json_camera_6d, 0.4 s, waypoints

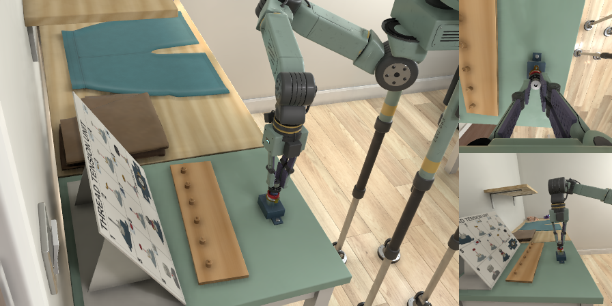R 110 59 1182, -9 77 63, 92 -18 35, 17. Camera 885, 9 -77 -63
{"arm": {"position": [0.110, 0.059, 1.182], "rotation": [-0.385, -0.610, 0.692, 0.918, -0.178, 0.354], "gripper": 0.017}}

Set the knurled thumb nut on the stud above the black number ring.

{"arm": {"position": [0.111, 0.059, 1.183], "rotation": [-0.385, -0.610, 0.692, 0.918, -0.178, 0.354], "gripper": 0.032}}
